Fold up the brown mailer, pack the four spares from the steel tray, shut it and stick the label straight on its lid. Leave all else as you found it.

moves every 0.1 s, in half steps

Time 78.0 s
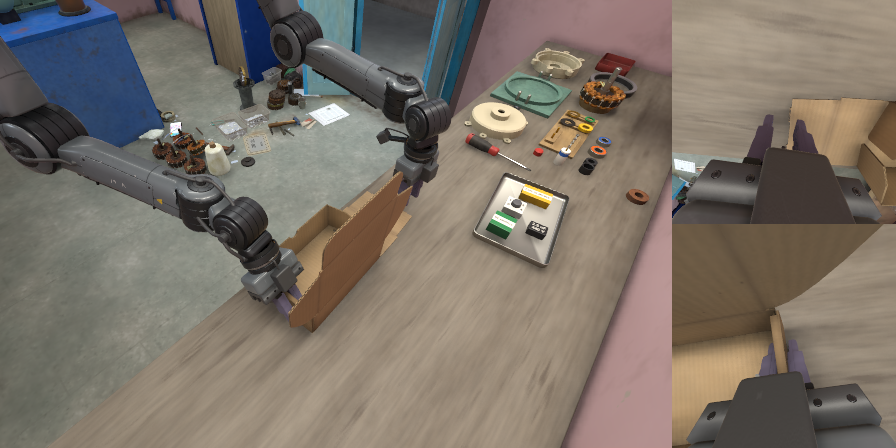C550 R490651321541583463438496422015e384587370 L551647396500600500431500427031e484578454

L506538503500482500500
L500512503499496499496
hold
L500502503500500500496
L500502503
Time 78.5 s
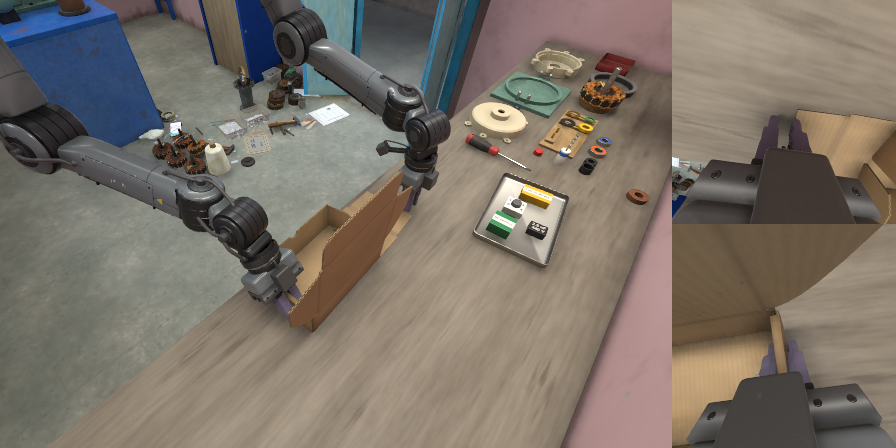C550 R490651321541583463438496422015e384587370 L552652396500600500438500422019e485577454

L499500501500500500496
L497500503
L497502503500500500496
hold
L499502501500500500497
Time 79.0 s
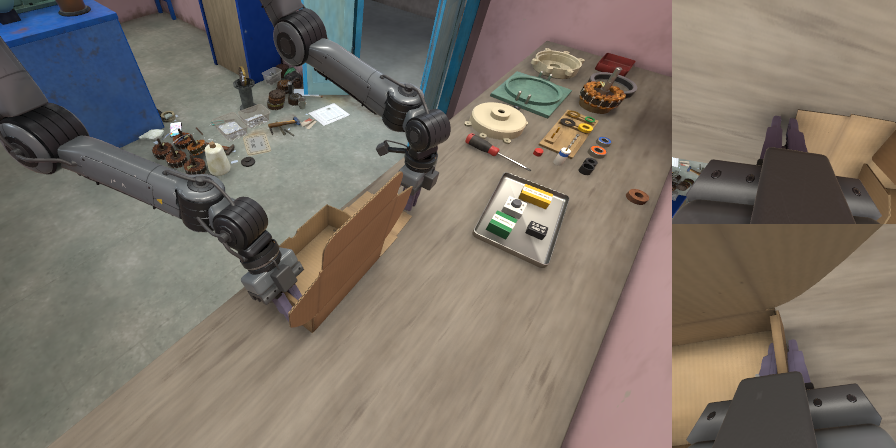C550 R490651321541583463438496422015e384587370 L552652396500600500438500422011e485577454

hold
L499504501501500501497
L499518501
L497526497
L492520494
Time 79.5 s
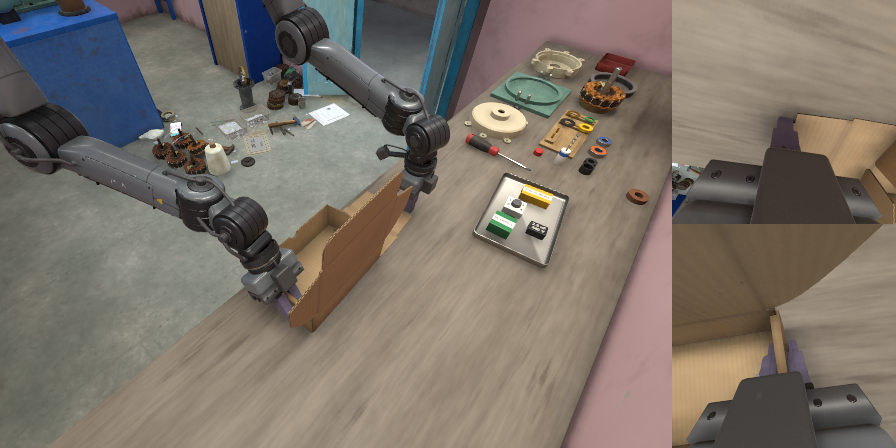C550 R490651321541583463438496422015e384587370 L552655396500600500438500422000e487576452

L489508491
L489506491499502499500
hold
L490504493
L489498491
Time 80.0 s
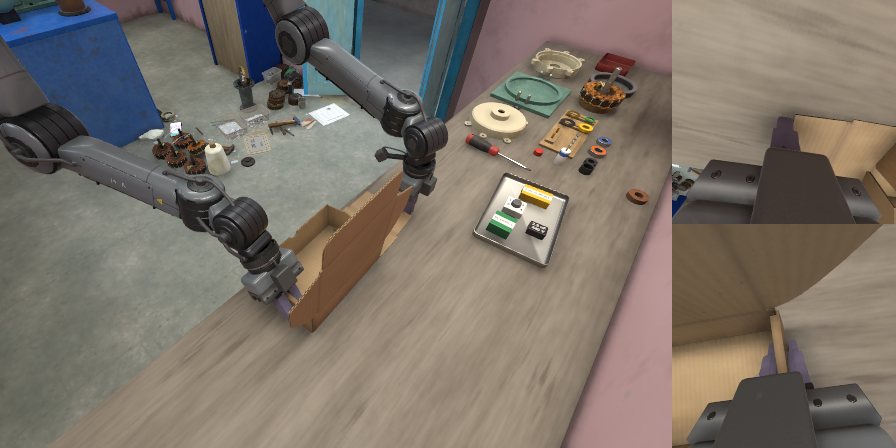C550 R490651321541583463438496422015e384587370 L552655395501600501438501422000e486576452

L489492491496500504500
L488488490490500510500
L486482488480502517500
L485478487471500522500
L481476485458498523500
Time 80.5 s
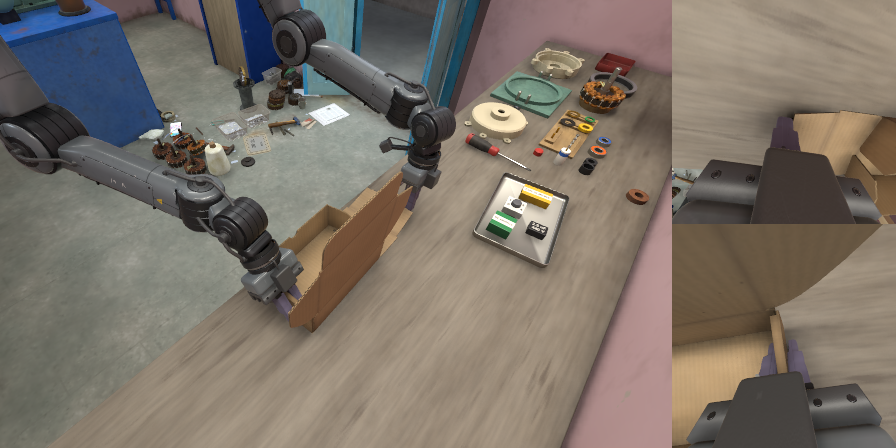C550 R490651321541583463438496422015e384587370 L551651394491599488439485423000e484576451

L476474481450496520500
L469474479446492510500
L466478482449488502500e437512469
L472494491470490501500e469508491
Le505504514
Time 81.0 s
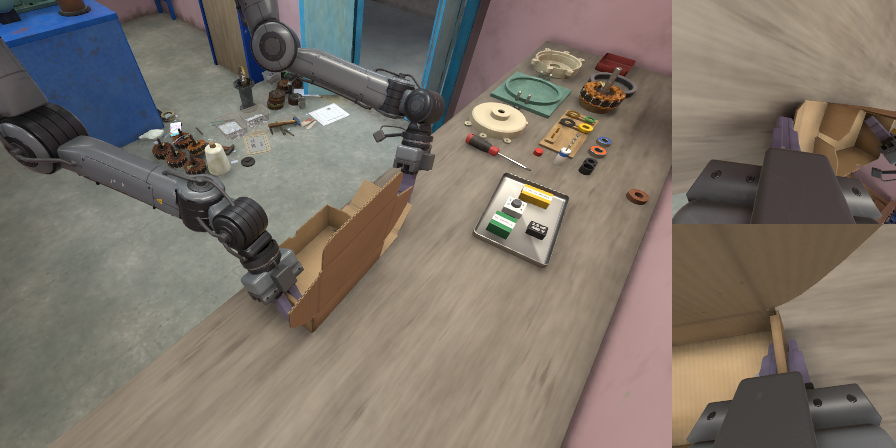C550 R490651321541583463438496422015e384586370 L546644390487585449446451432000e473579444

Le521504525
Le526502527
L497500500e529500530
L496498501499500499538e523502533
L483484491489492488500e472522529
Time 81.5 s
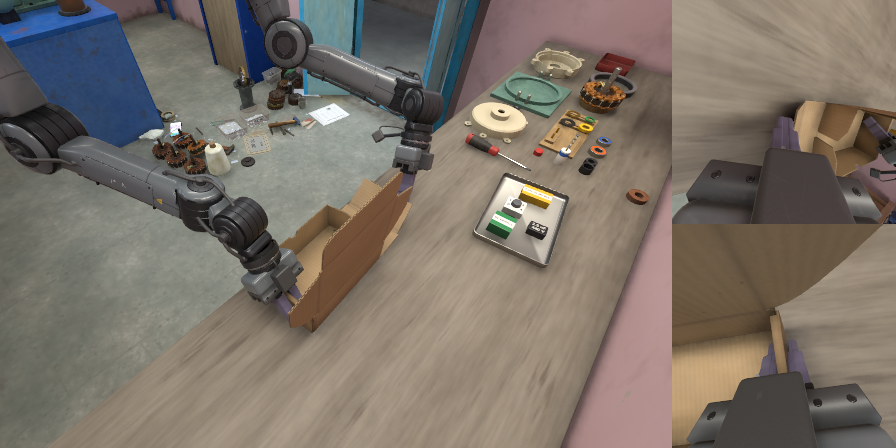C550 R490651321541583463438496422015e384587370 L546644390488585448446451432000e479579452

L469466479478482477540e410540522
L460460469472478477540
L464460468472480482540
L467470465473484489540
L468482464475488497540e446508502
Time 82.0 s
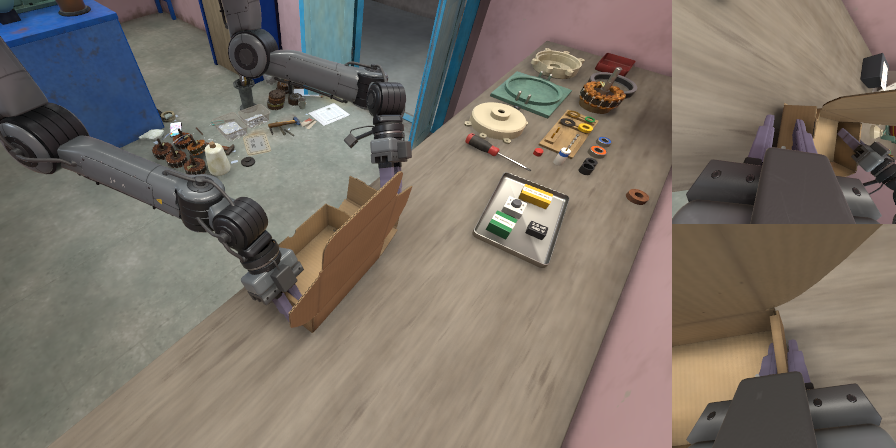C550 R490651321542583463438496421015e384586370 L538634382512571430448444435036e456587455

L478492477483494500500e473504504
hold
L499502501
hold
L497504500500500500513
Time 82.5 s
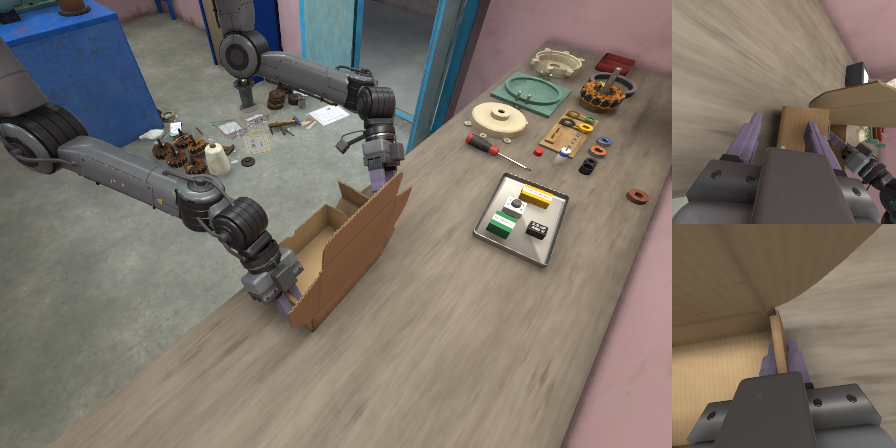C550 R490651321541583463438496422015e384586370 L535633379514565425450440438062e452587456

L483510483491500508500e504502507
L467516462483500514491e507502507
L459516454487500510500e498504510
L456514451497500503482e486504508
L460512458510500493500e478504512
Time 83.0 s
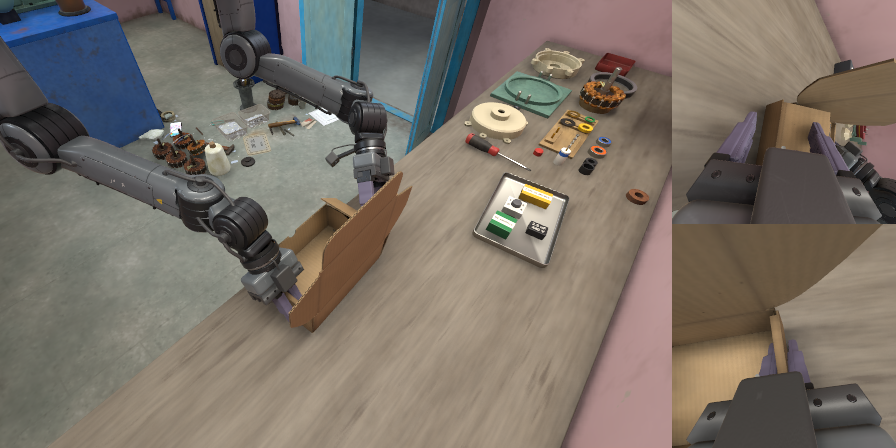C550 R490651321541583463438496422015e384587370 L528636369510559420455431443075e452588458

L467508465522500485477e480506519
L477506475527500479500e485506522
L483506483529500475495
L489506491529500475500
L492508497529500478494
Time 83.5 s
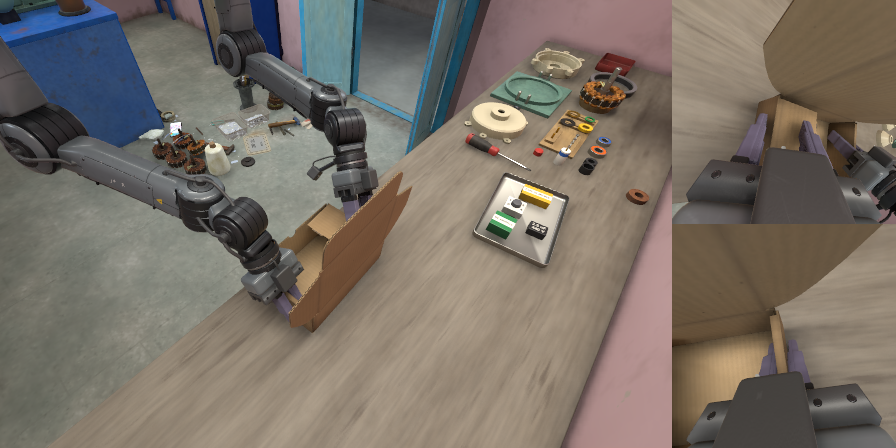C550 R490651321541583463438496422015e384587370 L522637362523573436444456430047e449589463

L493512498529500478500
L493516496529502478495
L494528497527502479500
L494540497527500479500
L496552501527500479500
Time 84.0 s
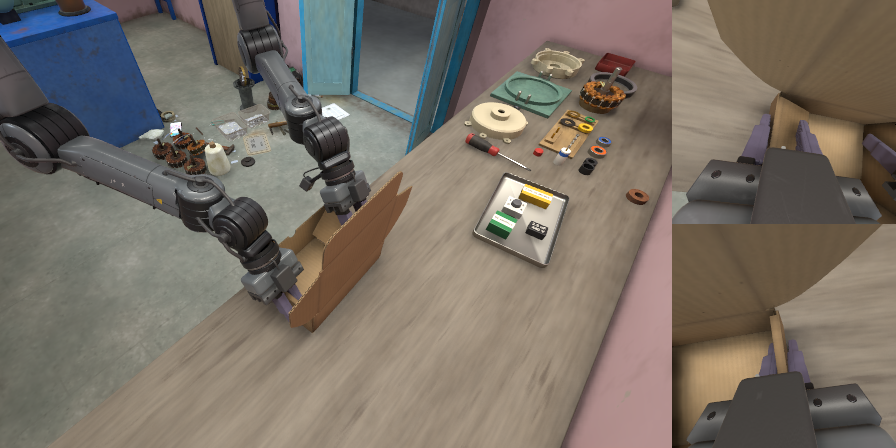C550 R490651321542583463438496422015e384587370 L522641362540581457438489422038e460589467

L501556504526502481500
L503542503517502489500
L501518501507500496500
hold
hold
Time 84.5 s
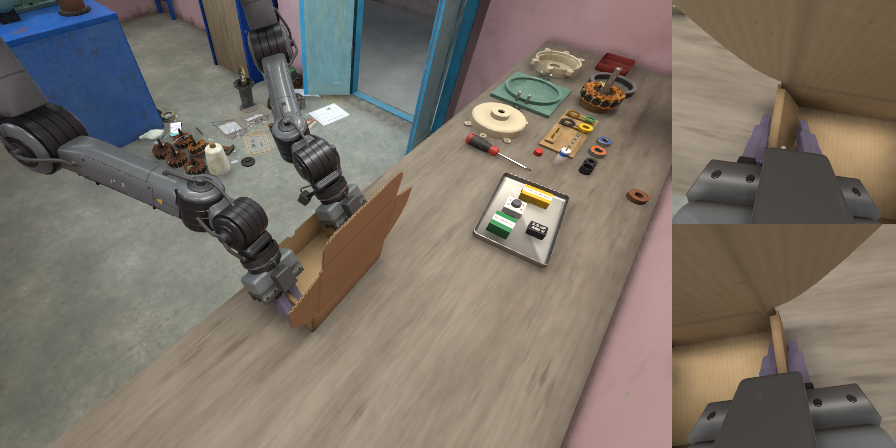C550 R490651321542583463438496422015e384587370 L523649363548582468438506422038e466587463

L505500509499500501490
L511500517500500500490
L511498517500500500477
hold
R496518501
